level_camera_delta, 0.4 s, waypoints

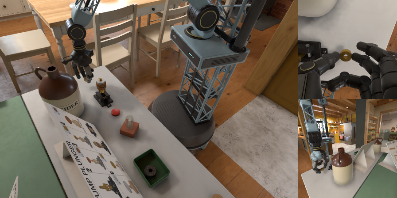R -308 690 820, 0 100 0, -64 0 77, 27, tips 0 -30 175, 30 30 178, 0 20 178, -30 -25 119. Camera 767, 5 72 69, 100 -7 0

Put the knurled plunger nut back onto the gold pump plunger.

R565374540500464499485t500504499i500500500m500492497r500500500
